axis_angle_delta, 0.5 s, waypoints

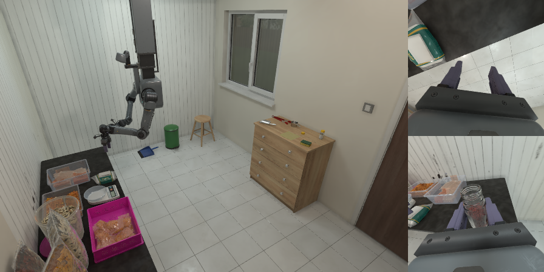R 476 -184 968, 91 33 -23, 34 -94 0, 43. L 465 101 937, 0 0 -100, -42 -91 0, 62. Base. Camera 375 2211 2075, -34 -82 -46, -92 39 0

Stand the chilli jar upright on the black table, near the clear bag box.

right position: 0.0 -0.1 -4.6; rotation: 0.04 -0.96 -0.27 0.1; gripper: 3.3
left position: 0.0 0.0 -4.6
base: 0.0 0.0 0.0
